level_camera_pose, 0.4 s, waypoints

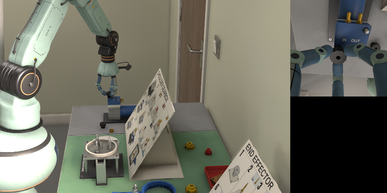R -159 757 1777, 0 100 1, -35 1 -94, 22, tips 0 -19 146, 16 8 145, -17 8 146. Base. Camera 878, 0 40 92, 100 0 0
R460689694500600501465501406022t500500500i500500500m500500500 B500500500

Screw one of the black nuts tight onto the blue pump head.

R460689694500600500466500406024t500498500i502502500m498502500
